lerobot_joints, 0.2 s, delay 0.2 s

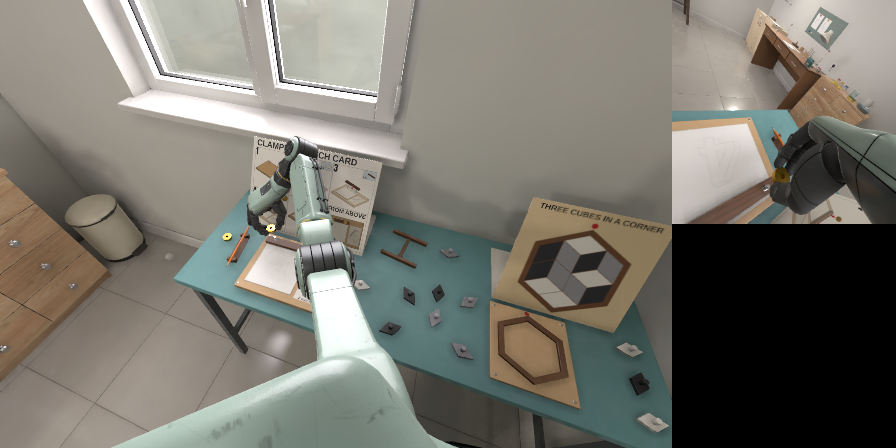R joints -79 57 45 38 -103 -87, 88 681 847, 1 0 -100, -100 9 -1, 20, tips 19 35 149, 31 73 150, 8 75 150, -13 51 67. Torso joints 521. Base. Head 68 48. Camera 60 74 1500, 25 62 -74, 93 -37 0
{"j1.pos": -79.3, "j2.pos": 56.6, "j3.pos": 45.3, "j4.pos": 37.6, "j5.pos": -102.9, "j6.pos": -87.2, "grip.pos": 17, "thumb_x.pos": 19.1, "thumb_y.pos": 35.0, "thumb_z.pos": 148.5, "index_x.pos": 30.7, "index_y.pos": 73.3, "index_z.pos": 149.5, "middle_x.pos": 7.9, "middle_y.pos": 75.0, "middle_z.pos": 150.2, "ring_x.pos": -13.4, "ring_y.pos": 51.4, "ring_z.pos": 67.1, "t1.pos": 521.3, "forward.pos": 0.0, "left.pos": 0.0, "turn_left.pos": 0.0, "pan.pos": 68.0, "tilt.pos": 48.0}

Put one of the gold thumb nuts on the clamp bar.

{"j1.pos": -79.0, "j2.pos": 56.9, "j3.pos": 43.9, "j4.pos": 37.8, "j5.pos": -102.5, "j6.pos": -88.3, "grip.pos": 5, "thumb_x.pos": 20.1, "thumb_y.pos": 47.0, "thumb_z.pos": 145.5, "index_x.pos": 29.7, "index_y.pos": 67.8, "index_z.pos": 148.0, "middle_x.pos": 7.9, "middle_y.pos": 66.5, "middle_z.pos": 146.7, "ring_x.pos": -13.3, "ring_y.pos": 51.5, "ring_z.pos": 67.1, "t1.pos": 521.3, "forward.pos": 0.0, "left.pos": 0.0, "turn_left.pos": 0.0, "pan.pos": 68.0, "tilt.pos": 48.0}
